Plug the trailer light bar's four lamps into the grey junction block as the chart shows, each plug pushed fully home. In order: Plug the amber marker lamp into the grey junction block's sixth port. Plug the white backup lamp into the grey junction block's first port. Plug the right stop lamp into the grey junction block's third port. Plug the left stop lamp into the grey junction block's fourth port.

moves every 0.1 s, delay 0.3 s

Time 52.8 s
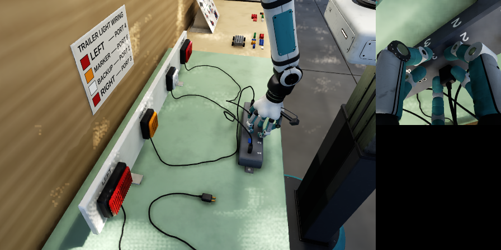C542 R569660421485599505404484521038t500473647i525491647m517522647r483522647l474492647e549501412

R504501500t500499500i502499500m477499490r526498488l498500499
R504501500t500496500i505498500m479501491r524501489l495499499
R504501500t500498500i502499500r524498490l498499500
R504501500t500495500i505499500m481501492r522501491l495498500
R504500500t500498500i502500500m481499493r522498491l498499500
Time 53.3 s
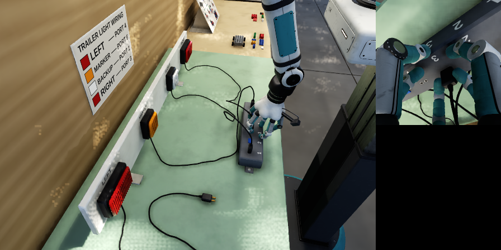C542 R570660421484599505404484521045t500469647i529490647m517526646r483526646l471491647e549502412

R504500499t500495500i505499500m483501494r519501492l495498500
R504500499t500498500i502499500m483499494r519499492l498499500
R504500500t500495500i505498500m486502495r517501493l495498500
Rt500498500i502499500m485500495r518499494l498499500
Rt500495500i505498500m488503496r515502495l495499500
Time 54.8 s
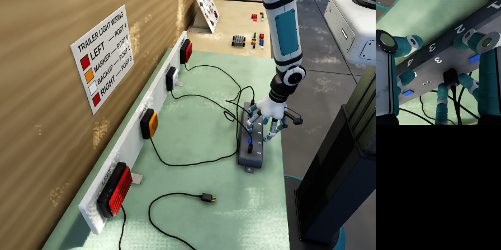C542 R571658421487599504403486521072t500454647i544486647m519539645r482539645l456486647e549501412

R486464504498500490500t500503500i497501500m505495501r493494501l502501500
R483466504498500489500t500505500i495501500m502494501r496492501l505501500
R482469505498500489500t500505500i495501500m499495500
R483472505497500490500t500505500i495501500m498496500l505501500
R486475504496500491500t500503499i496502499m498496499r502497499l504501499
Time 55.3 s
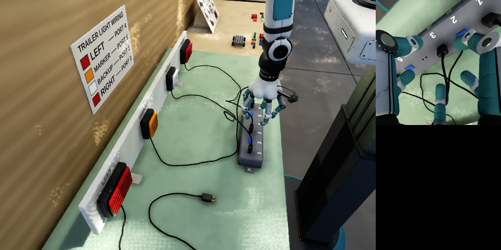C542 R565639422502600501403502522072t500455647i543486647m525537646r477537646l457486647e559477421

R489480504497500492500t500501500i499500500m500499500r501500500l500501500
R492486503498500495500l501501500
R496493501i500500501m500500501
R500498501500500499500i500501500
Rt500501500i499500500m500499500
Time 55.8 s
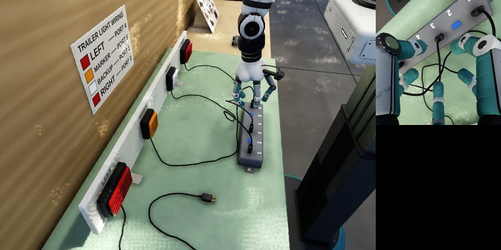C542 R557626424519598496404519522062t500461646i537488646m523532646r477532646l462488646e568465427

hold
hold
hold
B500504500
R501499500 B500514500
B500527500
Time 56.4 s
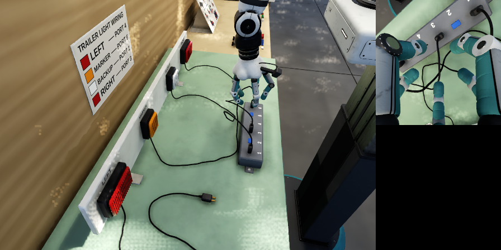C542 R556625424520598495405521522062t500461647i537488647m523531647r477532647l463488646e568465428

B500538500
B500546500
B500551500
B500552500
B500550501
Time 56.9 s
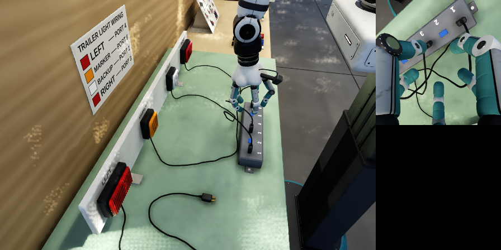C542 R554625412520598495405521522062t500461647i537487647m523531647r477532647l463488646e566465418

B500545501
B500537500
B500527500
R502499503 B500514500
hold
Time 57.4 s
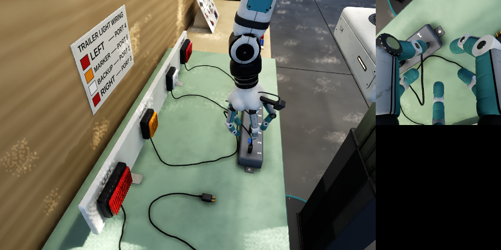C542 R547625385520598496405521521062t500461647i537487647m523531647r477532647l463488646e560465391

hold
hold
hold
hold
hold
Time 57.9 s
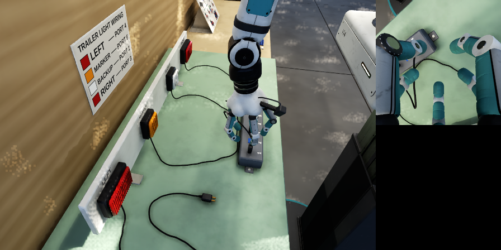C542 R547625381520598495405521521062t500461647i537487647m523531647r477532647l463488646e558465385

hold
hold
R495499495499500497500
R488498488498500494500
R481498482498500491500
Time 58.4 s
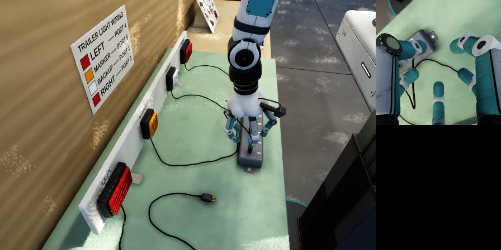C542 R546625380520598496405521521062t500461647i537487647m523531647r477532647l463488646e558465384

R477498479498501489500
R474499475497501487500
R472500474496500486500
R472504474496500486500
R473511475496501486500
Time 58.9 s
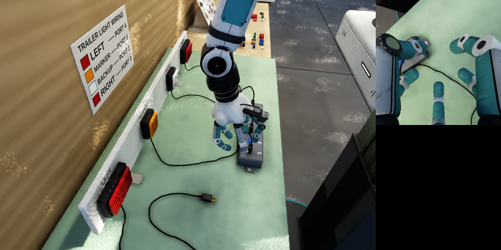C542 R537624371535593492409536521062t500461647i537487647m523531647r477532647l463488646e554470380

R477521478497501487500
R481530483497500489500
R487538489497500491500
R492544493498501493500
R495545496498501495500
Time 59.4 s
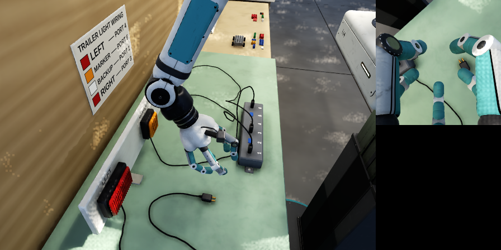C542 R523631358558580487422559519062t500461647i537487647m523531647r477532647l463488646e542491374

R497541497498500496500
R498532499499500497500
R499522499499501498500
R500511500
hold
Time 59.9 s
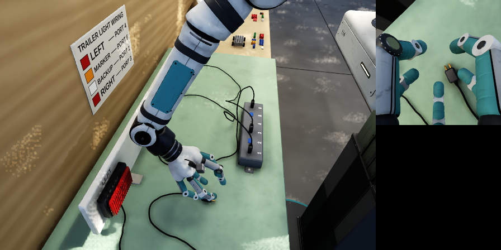C542 R519652354567572484430569517062t500461647i537487647m523531647r477532647l463488646e535523373

hold
hold
R502505504
R503511507
R504513508
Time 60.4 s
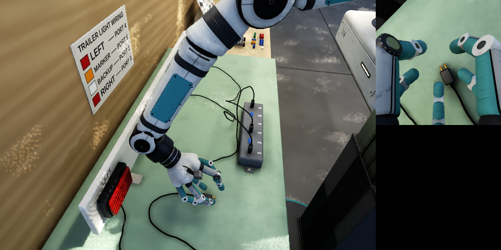C542 R518658354569571483431571517062t500461647i537487647m523531647r477532647l463488646e535531373

R503512508
R502511505
R502510502
R502509500
R501507500t500502500i498501500m498499500r501498500l501500500
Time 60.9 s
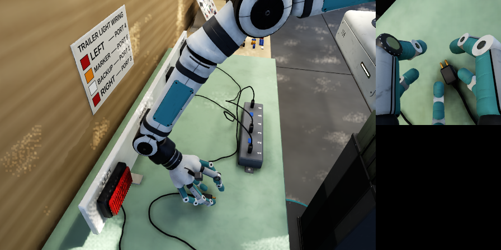C542 R519664357569571483431571517062t500461647i537487647m523531647r477532647l463488646e535536375

R501504501t500505500i495502500m496496500r503495500l504501500
R501501501t500508500i492503500m495493500r505493500l507502500
R501501501t500507500i495502500m494492500r506492500l510503500
R501501501t500505500i495502500m497496500r503496500l504501500
R501501501t500505500i495502500m500500499r500500499l504501500
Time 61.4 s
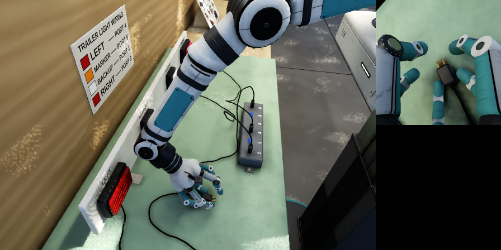C542 R519668357569571483431571517055t500465647i534489647m521529647r479529647l465489646e536541375

R501501500t500501500i497501499m497498499r503498499
Rt500505498i491503496m492492496r507492496l509503497
R502500501t500510494i485505492m488485492r512485492l516505492
R502500501t500514493i481506490m485482489r515482489l519506490
Rt500510495i487504493
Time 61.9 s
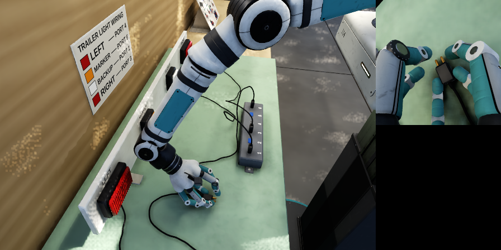C542 R519669357569571483431571517043t500472647i527491647m519524646r481524646l472491646e536542375

R501498501t500504498i495502497m487493493r513493493l505502497
R501496501t500488507i512497507m502509505r498509505l488497507
R501494501i515496508m502511505r498511505l485496508
R501493500t500490505i515496507m502512505r498512505
R501492500i505498502m498509502r502509502l495499502
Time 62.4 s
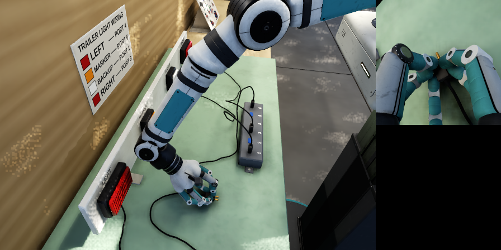C542 R519669357569571483431571517021t500485640i514495640m517511642r483511642l486495640e536542375

R501491501i499500500m496507501r504506501l501500500
R501494501m496501499r504501499l502501499
Ri498501499m496498499r504498499
Ri499500499m496496498r505497498
Rm495496498r505496498
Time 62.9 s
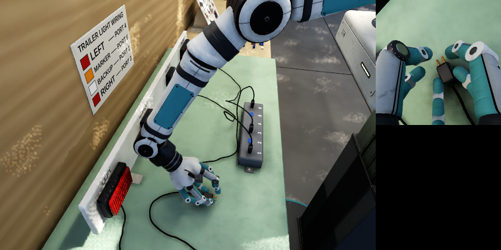C542 R519666357568571483431570517044t500473646i527491647m518526648r481526648l473491647e536539375

Rr505496498
Rm494497498r506496498
Rm494497498
hold
Rm493497498r507497498
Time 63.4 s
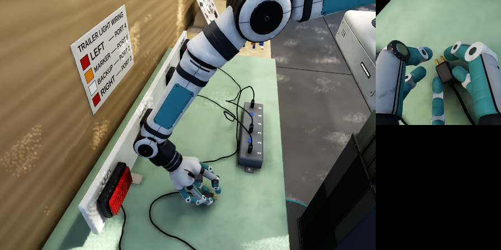C542 R519666357569571483431571517041t500473646i525492646m518523648r482523647l474492647e536538375

Rm493497497
R502495501500499501500m492497497
R502487503501499502500r508498497
R502476505501500504500m492498498
R503466507502500506500m491498498
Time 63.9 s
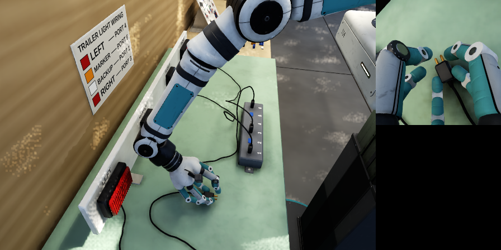C542 R519666357568571483431571517039t500473646i525492646m518522647r482521647l474492647e536538375

R503458509502500507500r509499497
R504451510502499508500
R505448512503499508500m490499497
R507449515503499509500r510500498
R513454521502500509500
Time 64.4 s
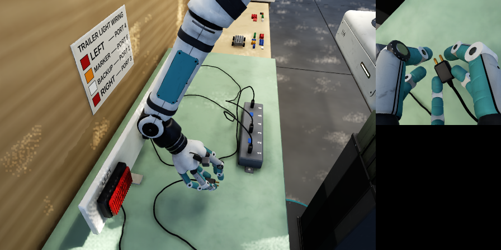C542 R520649360561578486424563518038t500473646i525492646m518521647r482521646l474492647e535517376

R520463530502500508500m489499497
R526474537502500507500r511499497
R530486540502499507500r511499497
R532494542502499506500m488499497
R533498542502499505500r512499497
